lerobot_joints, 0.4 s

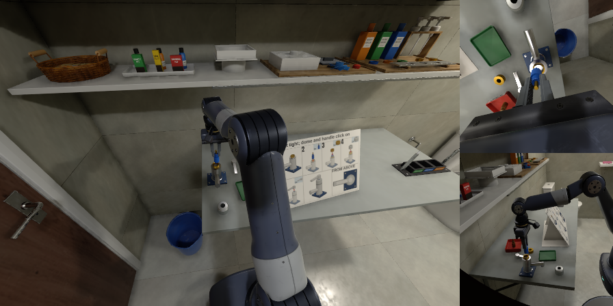R joints -8 40 58 0 82 13, 594 79 180, -1 0 -100, 8 100 0, 16. Torso joints 492. Base. Head -12 40. Camera 25 136 667, 74 -16 -65, -21 -98 0
{"j1.pos": -8.3, "j2.pos": 40.4, "j3.pos": 58.0, "j4.pos": 0.0, "j5.pos": 82.3, "j6.pos": 12.7, "grip.pos": 15, "t1.pos": 492.0, "forward.pos": 0.0, "left.pos": 0.0, "turn_left.pos": 0.0, "pan.pos": -12.0, "tilt.pos": 40.4}

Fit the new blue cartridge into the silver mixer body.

{"j1.pos": -8.7, "j2.pos": 41.1, "j3.pos": 56.8, "j4.pos": 0.1, "j5.pos": 82.7, "j6.pos": 13.0, "grip.pos": 0, "t1.pos": 492.0, "forward.pos": 0.0, "left.pos": 0.0, "turn_left.pos": 0.0, "pan.pos": -12.1, "tilt.pos": 40.4}
